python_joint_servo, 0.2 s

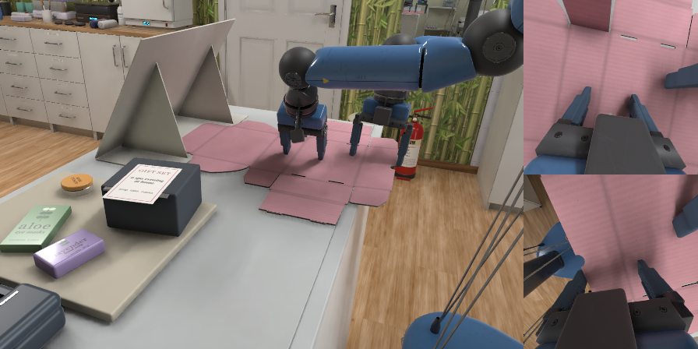R joints -36 6 88 3 -88 -48, 406 36 15, 5 11 -99, 99 -12 4, 94. L joints -5 23 61 26 -83 -89, 563 80 20, 0 -43 -90, -100 2 0, 69. Torso joints 845. Base. Camera 379 935 381, 28 -85 -44, -94 -33 3
right.servo_j([-0.621, 0.098, 1.537, 0.058, -1.535, -0.830])
right.gripper.move(0.094)
left.servo_j([-0.080, 0.405, 1.057, 0.448, -1.445, -1.560])
left.gripper.move(0.069)
torso.move(0.845)
base.move(0.000, 0.000, 0.000)

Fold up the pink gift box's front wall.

right.servo_j([-0.545, 0.059, 1.576, 0.182, -1.447, -0.919])
left.servo_j([-0.081, 0.408, 1.018, 0.441, -1.420, -1.578])
left.gripper.move(0.070)
